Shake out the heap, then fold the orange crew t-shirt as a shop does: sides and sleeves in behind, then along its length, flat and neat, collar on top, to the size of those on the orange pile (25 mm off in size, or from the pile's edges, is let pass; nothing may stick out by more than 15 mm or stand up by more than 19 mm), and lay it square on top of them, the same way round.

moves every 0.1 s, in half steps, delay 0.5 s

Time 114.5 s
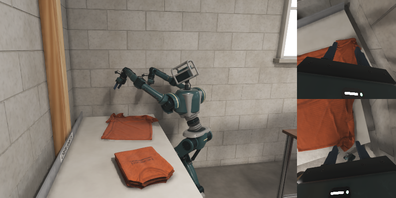C513 R495607783474597499497500600055e567587820 L416597765448583522547506588056e479570690

L477492388499500507500e534500426
L481504388499500507500e534506426
L485514395500500504500e533514429
L490526402504502503500e532520432
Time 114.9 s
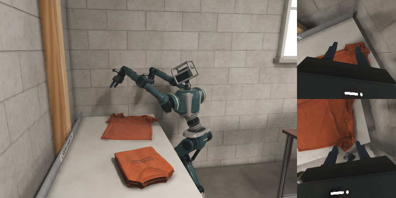C513 R495606783474597499497500600055e567587820 L410591746441578520546512588056e484566677

L495536411504504500500e530526435
L498546422504506500500e527532439
L503552436506508499500e522536446
L505556448507508496500e518538452
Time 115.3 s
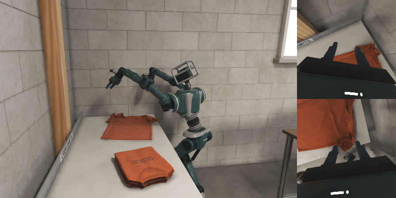C513 R495606783474597499497500600055e567587820 L405591723436574520546515588056e491566661

L508558462507510496500e515538459
L509558478507510496500e511538465
L512554487508510498500e508538471
L511548495506512499500
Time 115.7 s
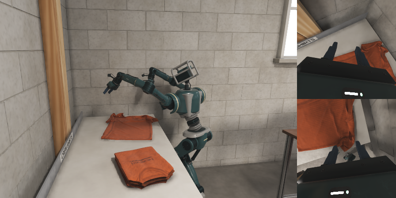C513 R495606783474597499497500600055e567587820 L405599706437573526549512586056e497572647

L512542501506512499500
L510536506505510497500
L508530507504506498500
L507522505504506498500
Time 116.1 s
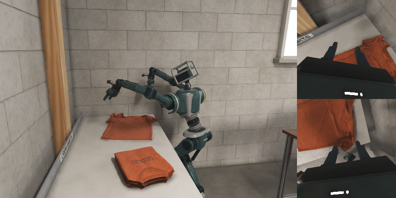C513 R495606783474597499497500600055e567587820 L407611699441573535556506583056e500580638

L506514504
L501506502
hold
L500500500501500502500
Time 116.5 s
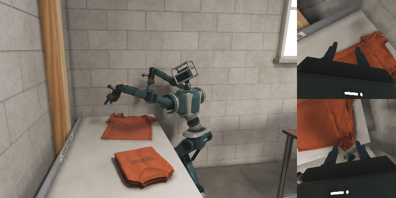C513 R495606783474597499497500600055e567587820 L409620700445571543563501578056e501587633

hold
hold
Le494516496
Le489536492
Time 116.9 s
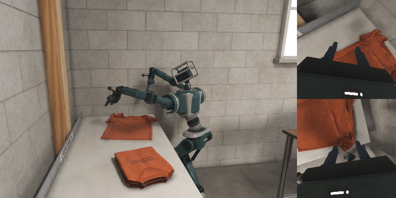C513 R495606783474597499497500600055e567587820 L410622701446571545564500577056e502589633

Le486544494
L499502498e487542496
Le488544495
Le487542497
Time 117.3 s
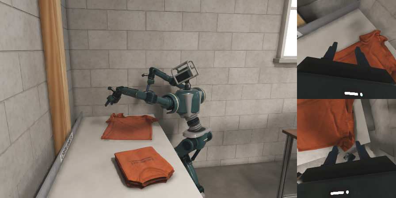C513 R495606783474597499497500600055e567587820 L410622701446570545564500577056e502589632

L500502500501500497500e486534503
Le489534501
Le488530504
L500500500e492526502
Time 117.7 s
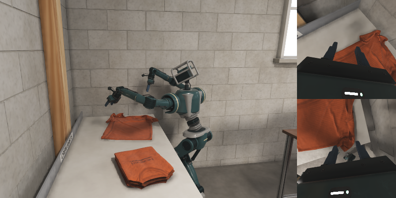C513 R495606783474597499497500600055e566587820 L410622701446570546564500576056e499597631

Le494526501
L500500500e492524502
Le493520504
hold
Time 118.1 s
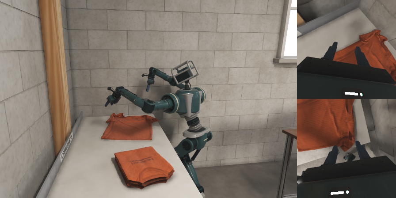C513 R495606783474597499497500600055e567587820 L410622701446571546565500576056e497605631

hold
hold
hold
hold
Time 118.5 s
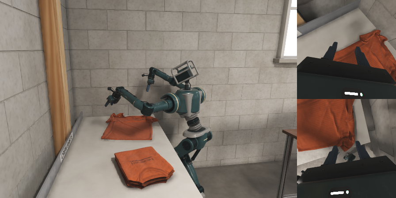C513 R495606783474597499497500600055e567586820 L410622701446571546565500576056e495610631

B500501505
B500503514
B500506526
B499508536
B499510545
B500511554
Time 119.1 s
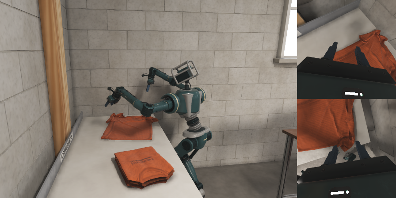C513 R495606783474597499497500600055e567587820 L410622701446571546565500576056e495612632

B500513562
B499514568
B499516573
B499516577
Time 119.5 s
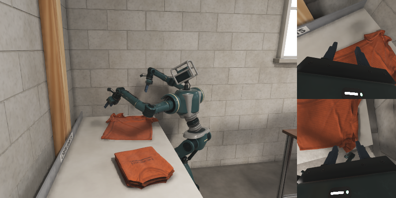C513 R490606775474597497490500599055e559587816 L410622687443571542559500581056e500612624

B499517580
B499517582
B499517582
B499517581
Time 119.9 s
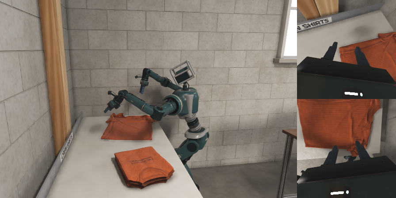C513 R479607752475597493472500596055e540587805 L416622652437571531544500590056e516612605

B499516577
B499515573
B499514568
B500513561
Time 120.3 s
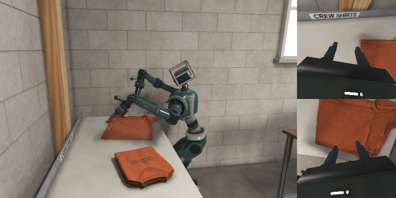C513 R471606720478597487451500587055e518587785 L434622607431571516522500598056e541612585

B500511553
B500509545
B500508535
B500506525
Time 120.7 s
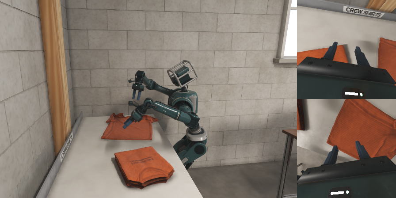C513 R471606687481597482432500573055e502587762 L461622569429571500499500600056e570612572

B500503514
hold
hold
hold
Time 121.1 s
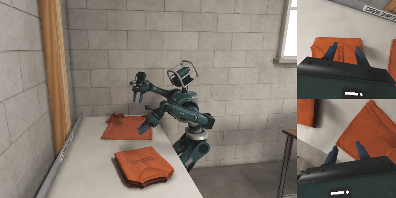C513 R476606664484597480421500561055e494587743 L484622546430571488483500599056e592612567

hold
hold
hold
R497510542500508500500e491498545 L486508534502502495500
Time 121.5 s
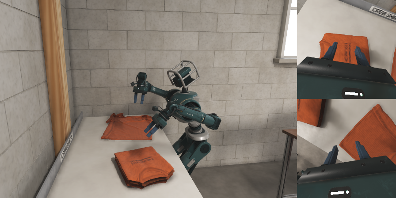C513 R478606658485597479418500557055e492587737 L492622540431571485478500598056e599612566

R494522584502518499497e486498590 L471514571502504490500
R492528607501522497500e485508602 L463516591501504488500
R493528605503522496500e489518598 L466516587501502488500
R494528602503520496500e495522592 L466518583503504487500
R492528603503520496500e504518595 L465518585503504489500
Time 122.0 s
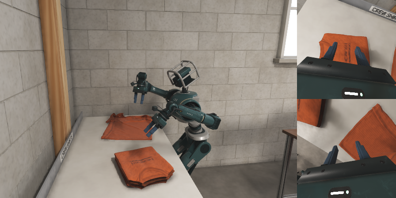C513 R478606658485597479418500558055e492587737 L492622540431571485478500598056e598612566

R493528605503520496500e517504599 L466518587503504489500
R494528602504522498500e524502595 L466518587503504487500
R494526602504522498500 L465516585503504487500
R492528603503520496497 L465516585503504487500
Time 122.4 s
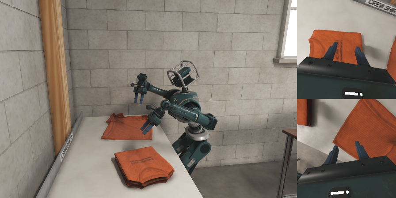C513 R476612678483597482427500569052e489588757 L486625557436576487480501598056e591612565

R493528605501520497500 L467518584503504489500
R493528605502522499500 L467520584503504487500
R493534600503524496500 L470526583502506486500
R491544597504524494500e545530571 L474532581502508486497e429502519
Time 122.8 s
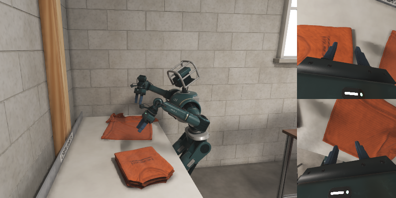C513 R475618700482597486439500579052e492591778 L479629575443581490483500599056e578614563

R490548595504522494500e550528567 L477536579502508486500
R492546594502522495497 L479536578501508484500
R492546594502524495500 L479538578501508484500
R491548597502524495500 L477538579501508484500
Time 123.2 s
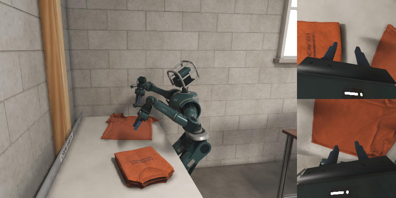C513 R474624722481598489452501587049e499597796 L472633593450586493486500599056e561617565

R493548596504524494500 L477536577502508486500
R493548596504524494500 L477536577502508486500
R491546597502524495500 L479538578501508484497
R491546597502524495500 L479538578501508484500
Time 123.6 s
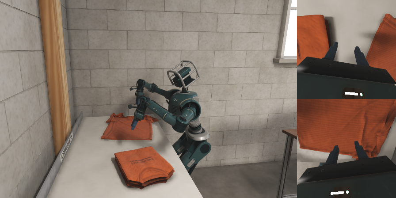C513 R472633742484598493467501594049e509604811 L467640610460591496491501600053e546618570

R492546594502524495497 L477536579502508486500
R494544589503522496497 L479532574502506486500e450504552
R495528556 L487520545502504490500
R498510519502504499500 L497506515
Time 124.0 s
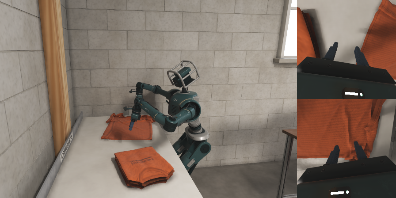C513 R470643762487599497484501599046e522610821 L463648627470595498497501600053e531620579

hold
hold
hold
R500498500
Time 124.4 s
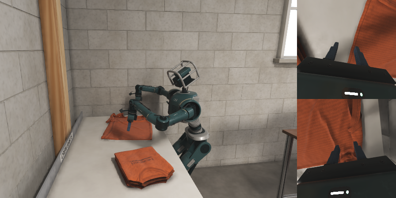C513 R469653782491600500502501600043e533614827 L459656644482598500503500600050e519622591

hold
hold
hold
hold
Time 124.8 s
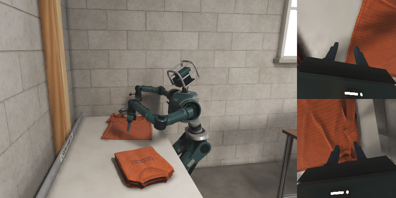C513 R468654784491600500504500600043e534614827 L458657645483599501503500600050e518622592

hold
L500498500
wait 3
R491536500 L497534511
R482574500 L496568522
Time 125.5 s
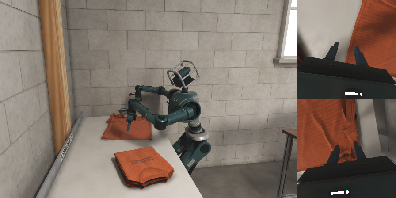C513 R468654784491600501503500600043e533614827 L458657646483599501504500600050e518622592

R478592500 L494586528
R479584499 L495580525
R488564499 L498562514
R496544500 L500544504
R500532500 L500532500
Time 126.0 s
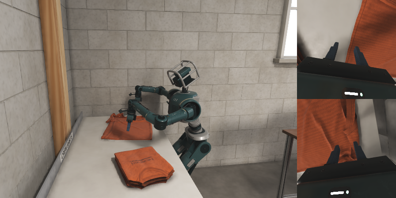C513 R468656784491600501504500600043e533614827 L458658646483598501503500600050e517623592

R500528500 L500530500
R500518500 L500520500
hold
hold
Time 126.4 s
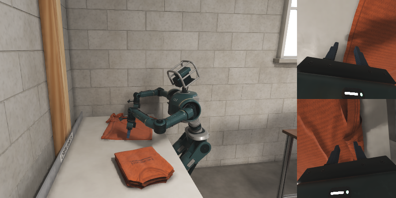C513 R464674784492600500503500600043e531617826 L457675651483599501504500600050e517631595

hold
hold
hold
hold
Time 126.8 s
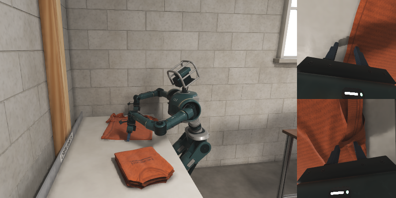C513 R464680784491600500504500600043e531618826 L457681651483599501504500600050e518634595

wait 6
R500498500 L500502500
R500496500500500500493 L500504500500500500493
hold
hold
hold
R498500501500500500494 L500500500500500500493
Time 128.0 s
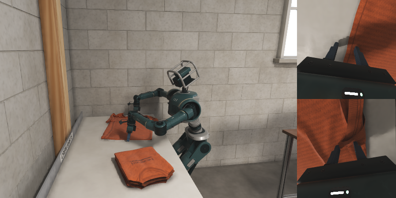C513 R464680784491600500504500600043e531618826 L457681651483599501504500600050e518634595

hold
R500500500
R502500499500500500494 L500500500500500500493
hold
